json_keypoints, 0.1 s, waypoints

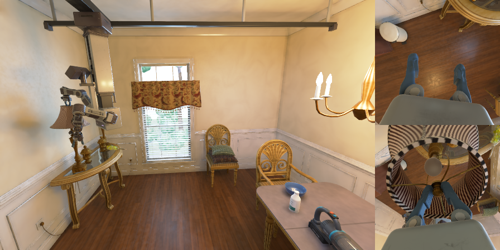R 222 -563 819, -1 0 -100, -80 -60 0, 15. L 293 -15 498, 10 -31 -95, -96 -27 -2, 72. Base. Camera 569 1707 1006, -70 -68 -24, -69 72 -2
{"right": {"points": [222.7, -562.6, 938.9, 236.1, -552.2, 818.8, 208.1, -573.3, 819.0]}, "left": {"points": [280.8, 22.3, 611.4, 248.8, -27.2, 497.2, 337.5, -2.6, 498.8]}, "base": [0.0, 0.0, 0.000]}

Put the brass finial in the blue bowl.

{"right": {"points": [221.7, -562.3, 935.5, 225.8, -553.4, 815.5, 216.8, -571.6, 815.5]}, "left": {"points": [280.0, 22.9, 610.9, 248.0, -26.6, 496.7, 336.6, -2.0, 498.2]}}
